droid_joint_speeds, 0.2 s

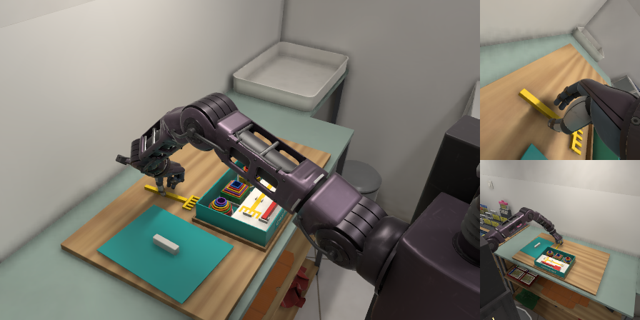R joints -14 111 -76 66 -52 47 -67, 24 -709 46, 0 0 -100, -94 -33 0, 25, tips 12 21 105, 20 58 106, 5 58 106, -8 34 55, -18 33 50. Torso joints 604. Base. Camera 543 11 773, -61 -54 -58, -69 72 5

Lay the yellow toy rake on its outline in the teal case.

[-0.07, -0.16, 0.10, -0.09, -0.10, -0.02, 0.10, 0.70, 0.000, 0.000, 0.000, 0.000, 0.000, 0.000, 0.000, 0.000, 0.000, 0.000, 0.000, 0.000, 0.000, 0.000, 0.000, 0.000, 0.000, 0.000, 0.00]
